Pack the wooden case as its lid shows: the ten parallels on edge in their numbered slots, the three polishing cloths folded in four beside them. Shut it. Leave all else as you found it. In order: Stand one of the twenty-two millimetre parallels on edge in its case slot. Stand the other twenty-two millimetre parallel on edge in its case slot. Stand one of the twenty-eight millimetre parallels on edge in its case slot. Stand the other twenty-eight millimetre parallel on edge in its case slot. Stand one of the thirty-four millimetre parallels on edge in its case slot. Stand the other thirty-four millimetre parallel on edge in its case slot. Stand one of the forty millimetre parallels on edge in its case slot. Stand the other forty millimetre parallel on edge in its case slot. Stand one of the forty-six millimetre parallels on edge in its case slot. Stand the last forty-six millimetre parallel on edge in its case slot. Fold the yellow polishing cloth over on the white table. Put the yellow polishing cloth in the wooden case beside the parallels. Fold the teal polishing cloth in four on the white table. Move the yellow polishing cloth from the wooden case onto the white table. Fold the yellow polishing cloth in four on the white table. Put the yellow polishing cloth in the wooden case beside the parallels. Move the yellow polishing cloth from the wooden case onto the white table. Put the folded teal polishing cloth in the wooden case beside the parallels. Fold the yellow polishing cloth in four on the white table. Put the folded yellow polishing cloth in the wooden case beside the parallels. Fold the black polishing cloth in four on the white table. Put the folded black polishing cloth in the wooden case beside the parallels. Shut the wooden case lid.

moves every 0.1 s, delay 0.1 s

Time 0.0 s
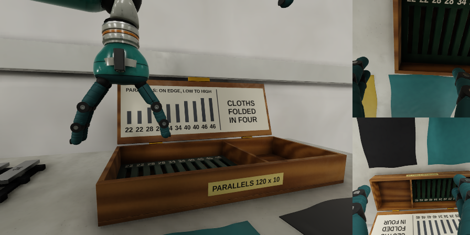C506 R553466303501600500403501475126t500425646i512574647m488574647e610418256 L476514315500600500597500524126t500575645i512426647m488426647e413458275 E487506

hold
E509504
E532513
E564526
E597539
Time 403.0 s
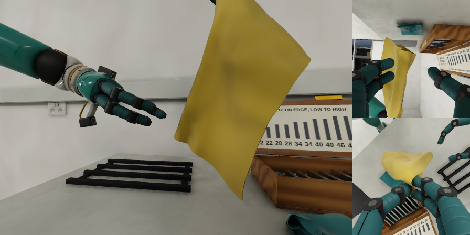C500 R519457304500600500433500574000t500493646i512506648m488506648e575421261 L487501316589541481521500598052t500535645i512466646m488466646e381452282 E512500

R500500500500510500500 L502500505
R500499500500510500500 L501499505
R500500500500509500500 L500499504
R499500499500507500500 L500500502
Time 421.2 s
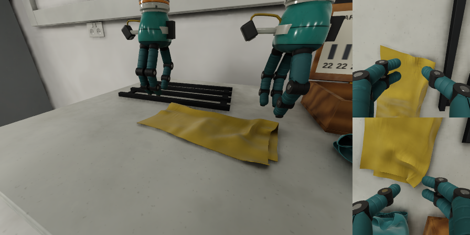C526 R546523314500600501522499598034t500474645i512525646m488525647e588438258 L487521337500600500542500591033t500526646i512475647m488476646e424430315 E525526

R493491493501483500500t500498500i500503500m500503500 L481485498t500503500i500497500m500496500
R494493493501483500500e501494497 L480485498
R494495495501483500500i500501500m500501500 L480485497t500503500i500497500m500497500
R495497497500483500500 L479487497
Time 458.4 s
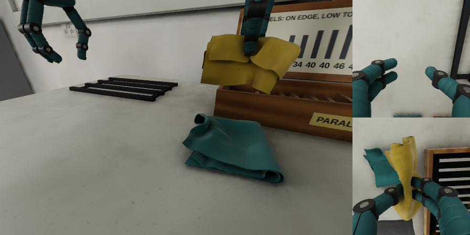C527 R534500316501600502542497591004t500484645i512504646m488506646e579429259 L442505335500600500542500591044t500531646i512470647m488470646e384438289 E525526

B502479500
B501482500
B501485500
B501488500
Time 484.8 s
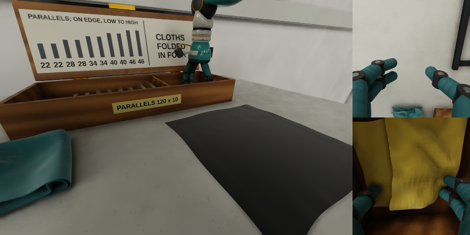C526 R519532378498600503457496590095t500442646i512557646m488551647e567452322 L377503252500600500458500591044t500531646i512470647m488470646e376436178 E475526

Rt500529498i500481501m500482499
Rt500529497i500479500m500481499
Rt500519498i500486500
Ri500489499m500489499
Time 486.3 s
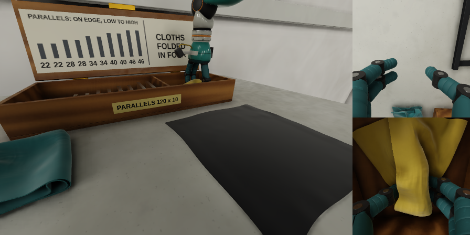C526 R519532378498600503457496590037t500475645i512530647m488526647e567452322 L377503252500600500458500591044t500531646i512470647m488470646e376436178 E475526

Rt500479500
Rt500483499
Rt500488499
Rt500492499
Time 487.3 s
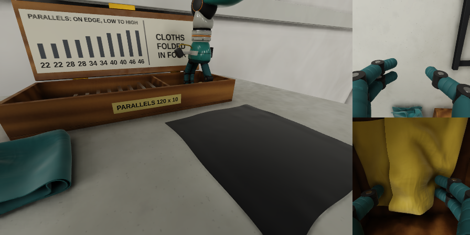C526 R519533378498600503457496590079t500448645i512544647m488545647e567452322 L377503252500600500458500591044t500531646i512470647m488470646e376436178 E475526

Rt500503501i500502500m500502500
Rt500493500i500511500m500511500
Rt500488500i500515500m500515500
Rt500488500
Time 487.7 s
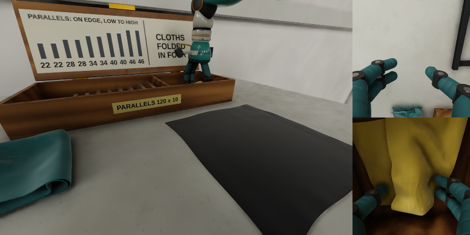C526 R519532378498600503457496590079t500451646i512547647m488548647e567452322 L377503252500600500458500591044t500531646i512470647m488470646e376436178 E475526

Rt500490499i500508499
Rt500493499i500505499
Ri500502500
hold
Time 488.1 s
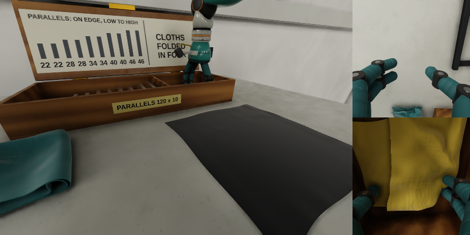C526 R519533378498600503457496590099t500440645i512556646m488556647e567452322 L377503252500600500458500591044t500531646i512470647m488470646e376436178 E475526

hold
Rt500499500
Rt500501500
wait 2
R500499500t500502501
R500496500
R500493501t500502501
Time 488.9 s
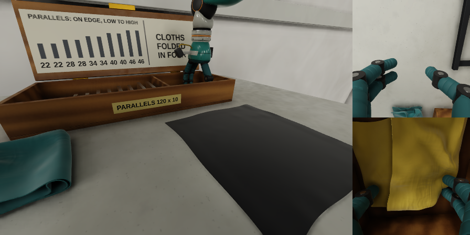C526 R519532377498600503457497590099t500440645i512556647m488557647e567452322 L377503252500600500458500591044t500531646i512470647m488470646e376436178 E475526

R500488501
R500484500t500501500
R500481500
R500479500
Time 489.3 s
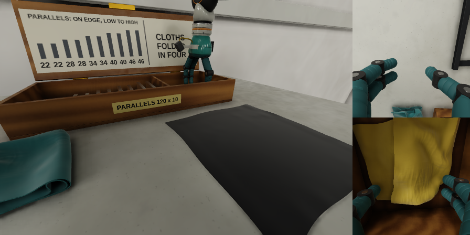C526 R519528378498600503458496590098t500442646i512557647m488557647e568450322 L377503252500600500458500591044t500531646i512470647m488470646e376436178 E475526

R500477500
R500478500
R500482500
R500489500
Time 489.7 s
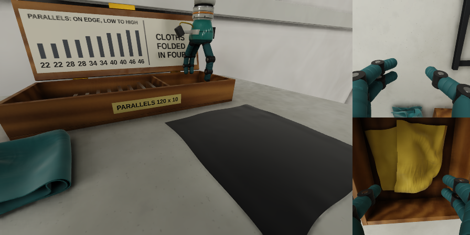C526 R519518378498600504458496590097t500443646i512557647m488557647e569446321 L377503252500600500458500591044t500531646i512470647m488470646e376436178 E475526

R500495500
hold
R500500500
hold
R499500500
Re497496500
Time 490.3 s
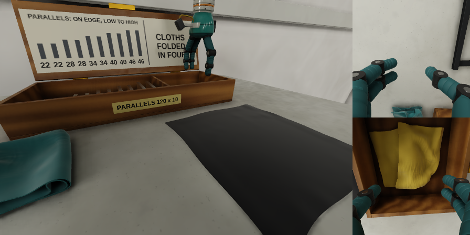C526 R519515378498600503458496590097t500443646i512557647m488557647e569445321 L377503252500600500458500591044t500531646i512470647m488470646e376436178 E475526

R499501500t500504500i500496500m500496500
R498501500
R496501500t500511500i500489500m500489500
R495502500t500510500i500489500m500489500
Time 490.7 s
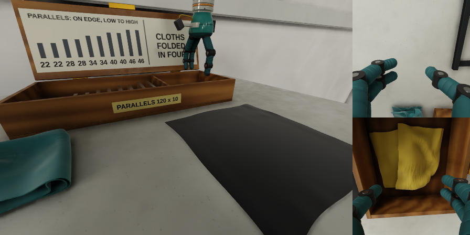C526 R518515378498600503458496590092t500445646i512554647m488554647e568444321 L377503252500600500458500591044t500531646i512470647m488470646e376436178 E475526

R494503500i500488500m500488500
R494503500t500505500i500488500m500488500
R494503499t500504500i500488500m500488500
R494503499499500499500t500505500i500488500m500488500
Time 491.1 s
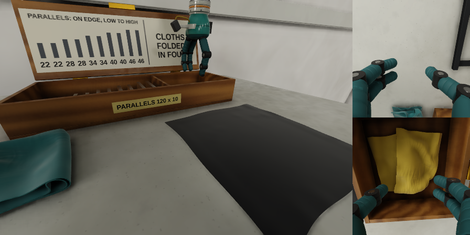C526 R516516378498600503458496590070t500455646i512541647m488541647e566445321 L377503252500600500458500591044t500531646i512470647m488470646e376436178 E475526

R494503500t500507500i500488500m500488500
R494503500t500511500i500488500m500488500
R494503499t500512500i500487500m500488500
R494503500t500512500i500487500m500487500
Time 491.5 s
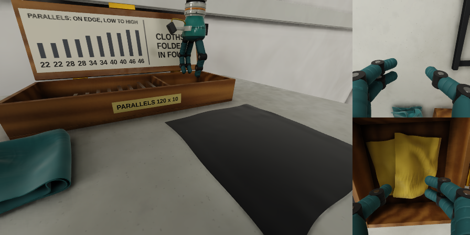C526 R513517377499600502458497591048t500462646i512527647m488527647e563446322 L377503252500600500458500591044t500531646i512470647m488470646e376436178 E475526

R494503500t500505500i500494500m500494500
R494503500t500506500i500494500m500494500
R494503500t500506500i500494500m500494500
R495503500
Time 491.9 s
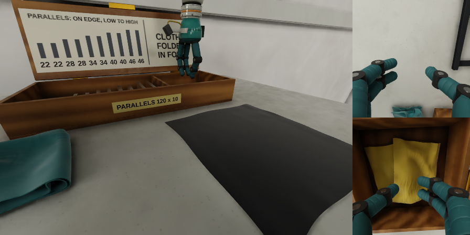C526 R510518377499600502458497591028t500472646i512517647m488517647e561447322 L377503252500600500458500591044t500531646i512470647m488470646e376436178 E475526

R495503500t500506500i500494500m500494500
R495504500t500506500i500494500m500494500
R495504500t500506500i500494500m500494500
R495504500t500506500i500494500m500494500
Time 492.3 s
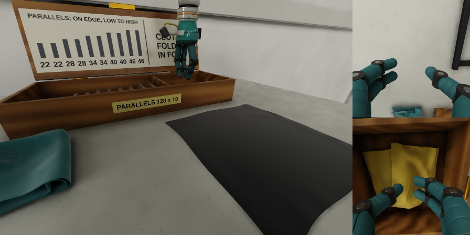C526 R508520377499600502458497591014t500480646i512510647m488510647e559448322 L377503252500600500458500591044t500531646i512470647m488470646e376436178 E475526

R495504501t500506499i500496499
R495504501t500506499
R495504500t500506500
R495504500
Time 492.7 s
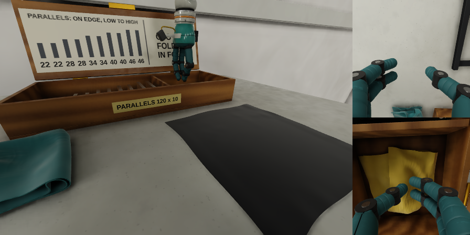C526 R506521378499600503458497591001t500487645i512505647m488505647e556449323 L377503252500600500458500591044t500531646i512470647m488470646e376436178 E475526

R495504500t500504500
R495504500t500503500m500499499
R495504500t500503498i500497499m500497498
R495504500t500506497i500495498m500494497
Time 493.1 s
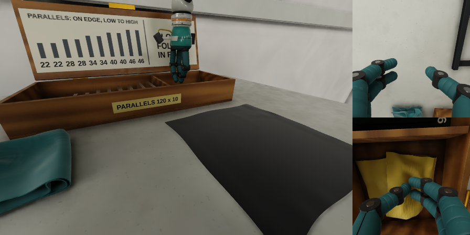C526 R504523378499600503458497591000t500492645i512504646m488504647e554450323 L377503252500600500458500591044t500531646i512470647m488470646e376436178 E475526

Rt500506497i500494498
R499501500t500504499i500496499m500496499
Rt500501500i500499500m500499500
hold
hold
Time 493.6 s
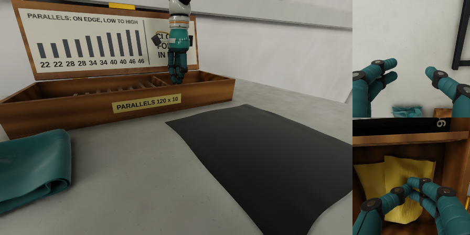C526 R502524378499600503458497591000t500493645i512502646m488502646e553451323 L377503252500600500458500591044t500531646i512470647m488470646e376436178 E475526

R499501500
hold
R500503500
R500506500
R500509500
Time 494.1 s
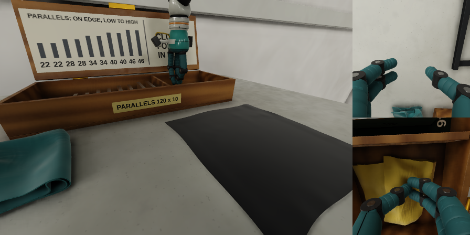C526 R502525378499600503458497591000t500493645i512502646m488502646e553452323 L377503252500600500458500591044t500531646i512470647m488470646e376436178 E475526

R500510500
R500510500
R500509499
R501507497t500503499i500498499m500496499
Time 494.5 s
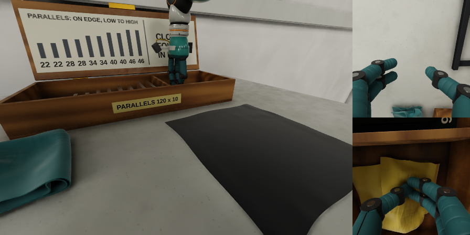C526 R502530378499600503458497590000t500493645i512502646m488502646e552454323 L377503252500600500458500591044t500531646i512470647m488470646e376436178 E475526

R502504496t500506497i500495498m500494498
R503502495
R503501494e506494499
R504500494m500495498
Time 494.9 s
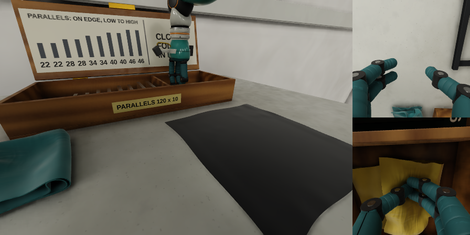C526 R503531376499600503457497590000t500494644i512502646m488501646e554454323 L377503252500600500458500591044t500531646i512470647m488470646e376436178 E475526

R503500493
R503501494
R502499496
hold
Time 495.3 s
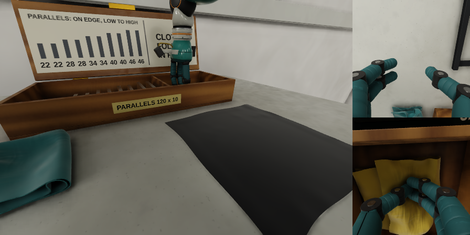C526 R504532373499600503458497591000t500494644i512502646m488501646e557452323 L377503252500600500458500591044t500531646i512470647m488470646e376436178 E475526

R500500499
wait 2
Rt500508496i500494497m500493496
R500500501t500518490i500486493m500485492
R499500503t500527482i500478487m500477486
R497500505t500527481i500478486m500477486
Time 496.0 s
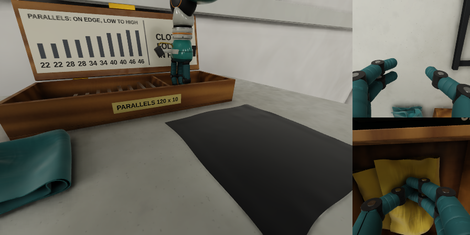C526 R505531373499600503458497591000t500495644i512500645m488500645e558452323 L377503252500600500458500591044t500531646i512470647m488470646e376436178 E475526

R496500507501500501500t500526482
R496500508502500501500
R496500509t500523484i500482488
R496500509501500501500
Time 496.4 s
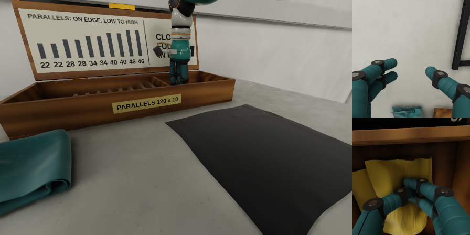C526 R503532376498600504458495590000t500499642i512497644m488496644e556453323 L377503252500600500458500591044t500531646i512470647m488470646e376436178 E475526

R496500508501500501500i500482489
R497498507502500501500t500519487i500485491m500486490
R498495504t500519488m500487491
R499493501t500516490i500488493m500489493
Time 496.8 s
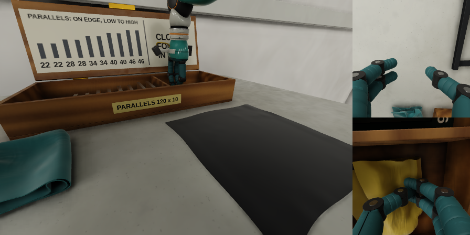C526 R501531379497600506457493590000t500499642i512497644m488496644e553455323 L377503252500600500458500591044t500531646i512470647m488470646e376436178 E475526

R501492498t500509493i500495496m500496496
R503491496t500498500i500505501m500505501
R504490496t500482503i500520503m500521503
R504491495t500488503i500513503m500513503
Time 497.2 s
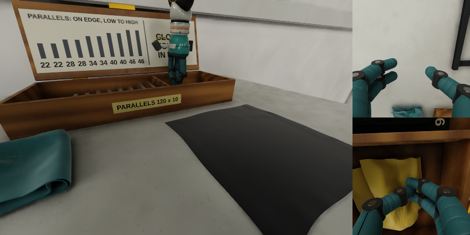C526 R502527378497600506457493590000t500498641i512501644m488500644e554453323 L377503252500600500458500591044t500531646i512470647m488470646e376436178 E475526

R503492494t500480503i500519503m500520503
R504492494t500492501i500507501m500508501
R503491494t500488501i500512501m500513501e506489498
R504491494t500495501i500505500m500506500
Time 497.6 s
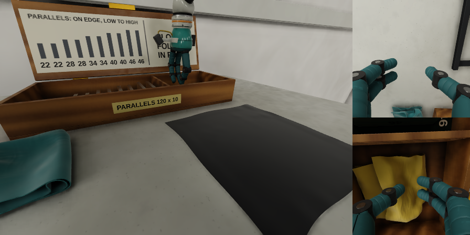C526 R504524376497600506458493590020t500481644i512518647m488518647e558450323 L377503252500600500458500591044t500531646i512470647m488470646e376436178 E475526

R504492494t500488501i500512500m500512500
R504492494t500496500i500504499m500504499
R503493495t500490500i500511499m500510499
R502494496t500485500i500516500m500516500
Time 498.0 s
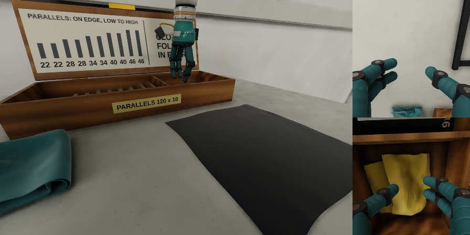C526 R505520373497600506458493590038t500472645i512527647m488527647e561446322 L377503252500600500458500591044t500531646i512470647m488470646e376436178 E475526

R502496498t500482500i500518500m500518500
R501498499t500487500
hold
hold
